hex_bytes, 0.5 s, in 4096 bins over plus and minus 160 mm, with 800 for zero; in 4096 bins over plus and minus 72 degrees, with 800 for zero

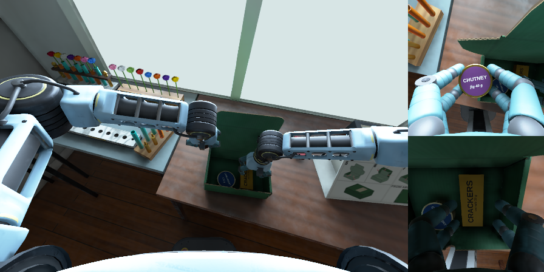R 194 614 275, 1 99 11, 99 0 -15, 57, tips 19 -37 131, 19 37 131, -19 37 131, -19 -37 131. L -1 477 327, 2 92 39, 100 1 -6, 33, tips 18 24 131, 19 -25 131, -19 -25 131, -19 24 131. Base. Head 0 54. Camera 704, 0 81 59, 100 0 0

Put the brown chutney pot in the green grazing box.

71FDAD7347F584B8347AF8008008008008008008008008008008008006F8BDDB677D87FB866D5E800800800800800800800800800800800800800800800800800
